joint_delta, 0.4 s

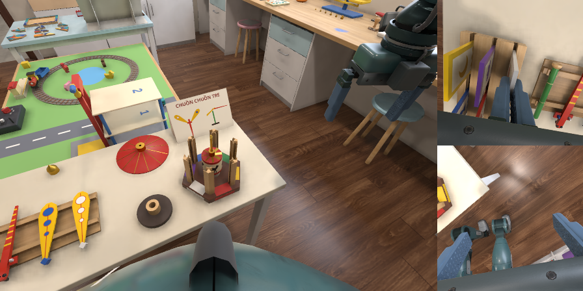R joints 107 61 -89 109 -77 101 -131, 419 -278 1013, 0 1 -100, 0 -100 -1, 110. L joints 121 111 -121 93 -101 90 10, 259 621 837, -1 0 -100, 42 -91 -1, 4. Torso joints 332. Base. Camera 109 -1 1260, 68 -1 -73, -2 -100 0

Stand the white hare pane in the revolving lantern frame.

L524494577552510609563497 B500500500
